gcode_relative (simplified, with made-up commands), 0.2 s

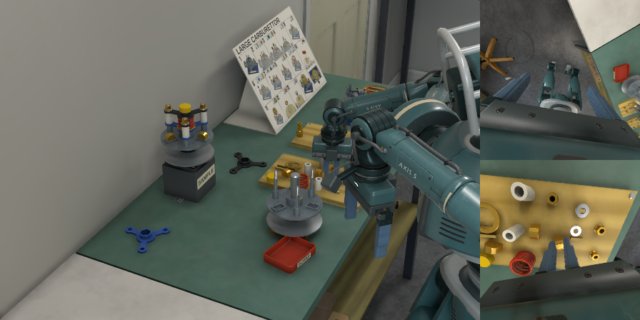R 86 -597 41, 0 0 -100, -89 46 0, 15. L 340 93 393, 0 0 -100, 0 -100 0, 110. Base. Camera 867 1052 1198, -25 -82 -52, -95 31 -2

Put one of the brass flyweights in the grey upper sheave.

T1 G91 G1 X0.5 Y0.1 Z12.3 A0.0 B0.0 C0.0 S9.1
